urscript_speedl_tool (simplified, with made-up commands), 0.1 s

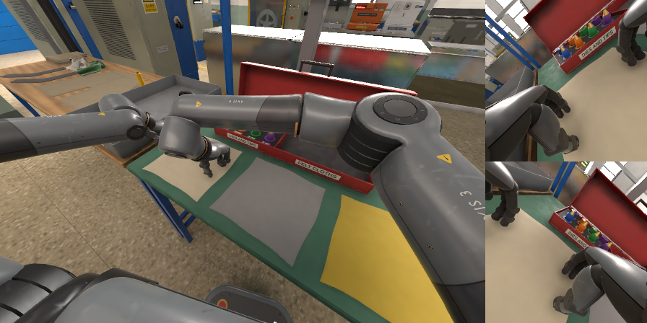R -90 401 365, 0 100 0, 52 0 85, 45, tips 17 16 124, 26 78 125, 6 78 125, -13 40 67. L -249 402 467, 0 100 0, -52 0 -86, 45, tips 17 -16 123, 26 -78 124, 6 -77 124, -13 -40 66. Base. Head 14 46. Camera 418, 0 72 70, 100 0 0

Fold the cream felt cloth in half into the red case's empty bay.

right: speedl(in_tool([0.000, 0.000, 0.000, 0.00, 0.00, 0.00]), a=5)
right: rq_move(158)
right: set_thumb([0.000, 0.020, 0.000])
right: set_index([-0.010, -0.020, -0.001])
right: set_middle([0.000, -0.020, 0.000])
right: set_ring([0.000, 0.000, 0.000])
left: speedl(in_tool([0.000, 0.000, 0.000, 0.00, 0.00, 0.00]), a=5)
left: rq_move(155)
left: set_thumb([0.000, -0.020, -0.010])
left: set_index([0.000, 0.031, -0.008])
left: set_middle([0.000, 0.030, -0.010])
left: set_ring([0.000, 0.000, 0.000])
set_base([0.000, 0.000, 0.00])
set_head([0.00, 0.00])
